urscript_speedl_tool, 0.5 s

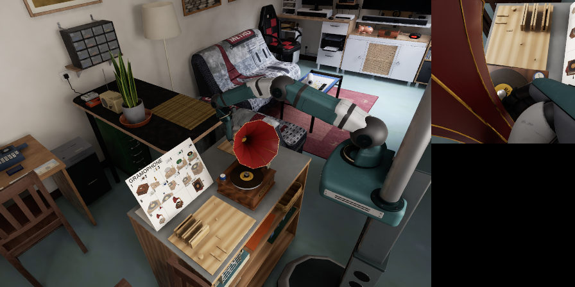R 92 801 1072, 84 54 1, -47 73 -50, 56, tips 15 11 125, 25 83 125, 6 80 126. Base. Camera 1107, -4 60 80, 100 7 0

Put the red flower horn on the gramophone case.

speedl(in_tool([0.000, 0.000, 0.000, 0.00, 0.00, 0.00]), a=5)
rq_move(23)
set_thumb([0.000, -0.026, -0.001])
set_index([0.000, 0.026, 0.000])
set_middle([0.000, 0.033, 0.000])
set_base([0.000, 0.000, 0.000])
